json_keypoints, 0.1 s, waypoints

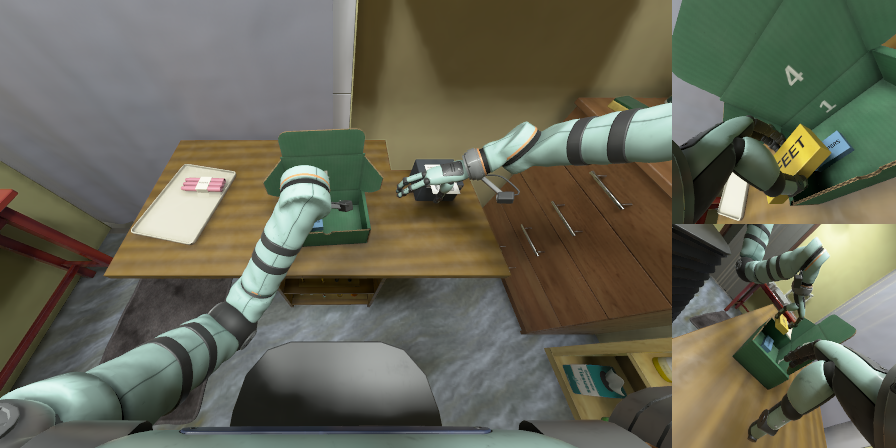R 501 -202 894, 9 26 -96, 2 97 26, 81, tips 13 -10 103, 18 89 104, 3 89 105. L 468 87 872, -3 11 -99, -94 -34 -1, 41, tips 13 -12 104, 18 -65 105, 3 -66 105. Base. Head 0 48. Camera 156 -1 1317, 53 0 -85, 0 -100 0
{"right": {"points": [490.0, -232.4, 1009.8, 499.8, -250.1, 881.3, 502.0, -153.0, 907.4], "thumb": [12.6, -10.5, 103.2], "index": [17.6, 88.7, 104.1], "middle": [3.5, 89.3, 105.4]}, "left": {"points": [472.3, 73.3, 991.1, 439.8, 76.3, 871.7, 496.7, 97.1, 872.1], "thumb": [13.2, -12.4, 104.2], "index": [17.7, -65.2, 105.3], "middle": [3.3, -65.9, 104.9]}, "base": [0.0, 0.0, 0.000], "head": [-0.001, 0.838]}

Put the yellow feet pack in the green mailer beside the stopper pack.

{"right": {"points": [490.3, -231.5, 1010.1, 500.0, -249.7, 881.6, 501.8, -152.5, 907.3], "thumb": [12.7, -10.6, 103.6], "index": [17.5, 89.5, 104.3], "middle": [3.5, 90.1, 105.2]}, "left": {"points": [483.2, 45.7, 991.4, 457.2, 49.1, 872.0, 500.6, 66.4, 872.2], "thumb": [12.9, -19.5, 103.5], "index": [17.6, -60.5, 104.7], "middle": [3.3, -63.0, 105.0]}}
